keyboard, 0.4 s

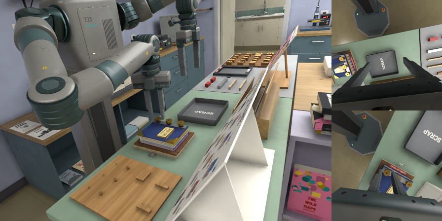R -73 351 712, 0 100 0, 98 0 -18, 33. L 84 240 921, 0 100 1, 55 -1 84, 121. Camera 431, -5 42 90, 99 11 0

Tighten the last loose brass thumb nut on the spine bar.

R> a1 r44 s38
